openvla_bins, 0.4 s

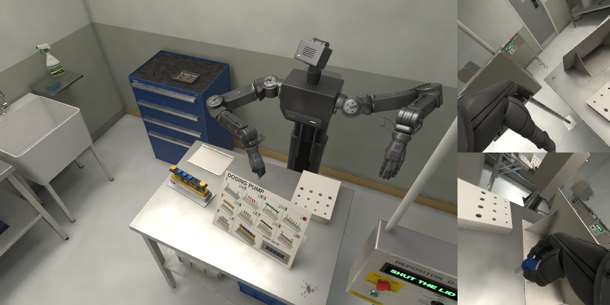R 150 96 1451, 6 69 72, 39 65 -65, 16, tips 13 25 104, 20 55 105, 5 53 105, -9 36 47, -18 35 43. L 604 55 1144, 5 69 72, 50 -64 58, 81, tips 13 10 103, 18 -89 104, 3 -90 105, -11 -90 102, -24 -88 86. Base. Camera 2197, -5 -69 -72

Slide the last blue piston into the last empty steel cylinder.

52 124 126 130 139 140 5 128 129 127 127 127 128 127 128 128 128 128 128 128 128 128 128 128 128 128 128 128 255 128 128 128 128 128 128 128 128 128 128 128 128 128 128 128 128 128 128
